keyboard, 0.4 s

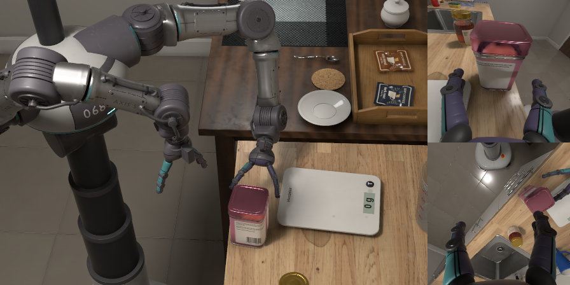R -118 984 885, 0 100 0, 77 0 64, 83, tips 0 -50 96, 8 49 97, -8 49 97. L 21 1176 1008, -24 37 -90, -97 0 26, 83, tips 0 50 96, 8 -49 97, -8 -49 97. Camera 1251, -4 71 70, 100 6 0

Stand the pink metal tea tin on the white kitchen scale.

L> a10 f12 s39 thumb 0 -4 0 index 0 4 0 middle 0 4 0
